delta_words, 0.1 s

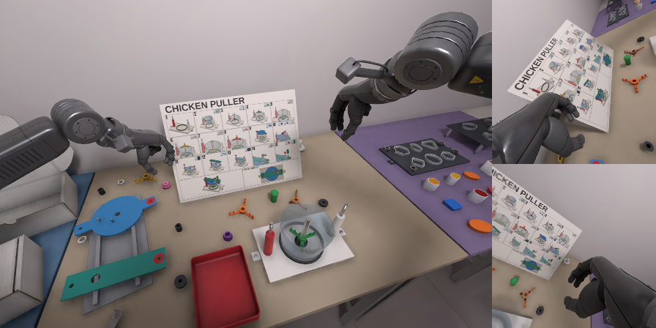R 223 262 419, -1 100 5, -10 -5 99, 24, tips 15 27 125, 24 67 125, 6 66 126, -10 40 66, -21 39 59. L -239 390 438, 4 100 4, -57 5 -82, 32, tips 15 -23 124, 24 -70 125, 6 -70 125, -10 -40 66, -22 -39 60. Base. Camera 548, 0 66 75, 100 0 0

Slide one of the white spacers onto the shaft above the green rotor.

R right 0 close 1t500500500i500500500m500500500l500500500 L left 59 down 16 away 22 ccw 6t500499500m500500500r500500499l500500500 B500500500
